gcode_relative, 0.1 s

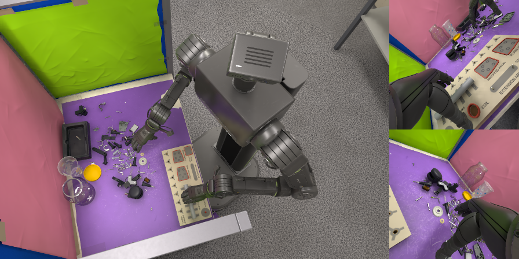R 333 -188 72, 0 0 -100, 100 0 0, 81, tips 13 -10 103, 18 89 104, 3 90 105, -11 90 102, -24 88 86. L 294 112 72, 0 0 -100, -87 50 0, 81, tips 13 10 103, 18 -89 104, 3 -90 105, -11 -90 102, -24 -88 86. Base. Camera 473 255 1385, -25 -26 -93, -79 61 4

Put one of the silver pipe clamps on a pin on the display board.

M100 (base) 5.7 2.5 0.0
